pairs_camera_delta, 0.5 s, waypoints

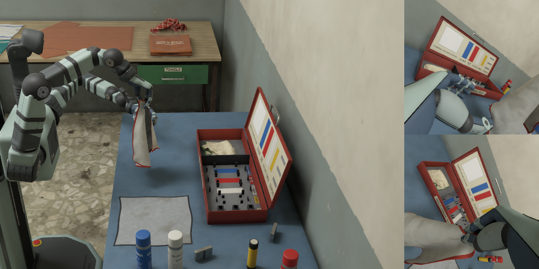R -209 -107 1718, 2 95 31, 98 -9 20, 0, tips 12 37 104, 19 42 105, 4 38 106, -10 38 102. L -240 -61 1980, 8 59 -80, -100 2 -8, 57, tips 13 -4 104, 18 -74 105, 4 -74 105, -11 -75 102. Base. Camera 1132, 3 -86 -52

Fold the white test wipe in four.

R: position x=+1 y=+9 z=-13 rotation rx=-16.0 ry=+1.1 rz=-3.8 thumb thumb_x=+4 thumb_y=+22 thumb_z=-11 index index_x=-3 index_y=-16 index_z=-8 middle middle_x=+0 middle_y=-7 middle_z=-4 ring ring_x=+0 ring_y=+1 ring_z=+0 | L: position x=+0 y=+0 z=+0 thumb thumb_x=+0 thumb_y=+0 thumb_z=+0 index index_x=+0 index_y=+0 index_z=+0 middle middle_x=+0 middle_y=+0 middle_z=+0 ring ring_x=+0 ring_y=+0 ring_z=+0 | base forward=+0 left=+0 turn_left=+0.0
